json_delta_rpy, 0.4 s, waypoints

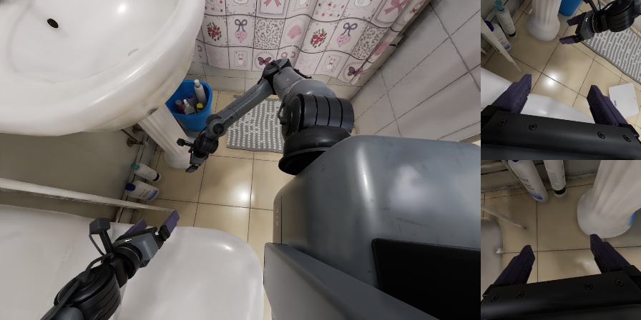R 436 -312 314, 56 10 -83, 11 -99 -4, 94. L 401 -36 556, 3 -57 -82, -93 -31 18, 94. Base. Camera 165 -56 1051, 3 -36 -93, -100 -10 0

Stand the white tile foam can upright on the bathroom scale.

{"right": {"position": {"x": 162.4, "y": 22.3, "z": 1.1}, "rotation": {"roll": -1.6, "pitch": -8.6, "yaw": -1.2}}, "left": {"position": {"x": -82.8, "y": -4.4, "z": 50.6}, "rotation": {"roll": -4.7, "pitch": -5.5, "yaw": -13.4}}}
